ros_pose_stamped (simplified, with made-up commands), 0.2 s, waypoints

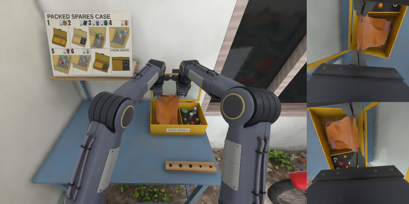R 654 -140 222, 32 8 -94, 95 -1 32, 3. L 654 -31 222, 32 -8 -94, -95 0 -32, 2. Base. Head 0 41. Camera 58 -1 697, 75 0 -66, 0 -100 0
right_pose: {position: {x: 0.6537, y: -0.1399, z: 0.2218}, orientation: {x: 0.694, y: 0.700, z: 0.145, w: 0.088}}
right_gripper: {position: 0.0029}
left_pose: {position: {x: 0.6535, y: -0.0306, z: 0.2216}, orientation: {x: -0.692, y: 0.702, z: -0.145, w: 0.087}}
left_gripper: {position: 0.0024}
base: {forward: 0.0000, left: 0.0000, turn_left: 0.000}
head: {pan: 0.001, tilt: 0.722}

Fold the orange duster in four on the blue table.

right_pose: {position: {x: 0.6599, y: -0.1403, z: 0.2218}, orientation: {x: 0.694, y: 0.699, z: 0.147, w: 0.091}}
right_gripper: {position: 0.0000}
left_pose: {position: {x: 0.6588, y: -0.0302, z: 0.2207}, orientation: {x: -0.691, y: 0.702, z: -0.147, w: 0.090}}
left_gripper: {position: 0.0042}
base: {forward: 0.0000, left: -0.0002, turn_left: 0.000}
